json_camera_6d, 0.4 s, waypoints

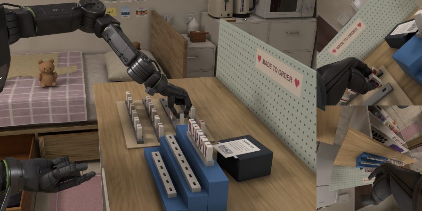R -133 122 754, 96 -28 2, 9 39 92, 29, tips 12 11 104, 12 68 105, 5 37 62, -9 34 56, -18 33 50. L 74 29 1331, 18 90 41, -97 23 -10, 10, tips 12 -28 104, 20 -50 105, 5 -51 105, -8 -34 52, -18 -34 47. Base. Camera 627, 1 -92 -38
{"right": {"position": [-0.133, 0.122, 0.754], "rotation": [0.262, 0.879, -0.398, 0.089, 0.389, 0.917], "gripper": 0.029, "thumb": [0.012, 0.011, 0.104], "index": [0.012, 0.068, 0.105], "middle": [0.005, 0.037, 0.062], "ring": [-0.009, 0.034, 0.056], "little": [-0.018, 0.033, 0.050]}, "left": {"position": [0.074, 0.029, 1.331], "rotation": [0.180, 0.377, -0.908, -0.968, 0.234, -0.095], "gripper": 0.010, "thumb": [0.012, -0.028, 0.104], "index": [0.020, -0.050, 0.105], "middle": [0.005, -0.051, 0.105], "ring": [-0.008, -0.034, 0.052], "little": [-0.018, -0.034, 0.047]}, "base": [0.000, 0.000, 0.000]}

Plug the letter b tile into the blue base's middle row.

{"right": {"position": [-0.134, 0.121, 0.754], "rotation": [0.262, 0.881, -0.394, 0.088, 0.384, 0.919], "gripper": 0.029, "thumb": [0.012, 0.011, 0.104], "index": [0.013, 0.068, 0.105], "middle": [0.005, 0.037, 0.062], "ring": [-0.009, 0.034, 0.055], "little": [-0.018, 0.033, 0.050]}, "left": {"position": [0.032, 0.016, 1.256], "rotation": [0.177, 0.377, -0.909, -0.966, 0.242, -0.088], "gripper": 0.000, "thumb": [0.013, -0.040, 0.100], "index": [0.019, -0.045, 0.104], "middle": [0.004, -0.046, 0.103], "ring": [-0.008, -0.034, 0.050], "little": [-0.018, -0.034, 0.044]}, "base": [0.000, 0.000, 0.000]}
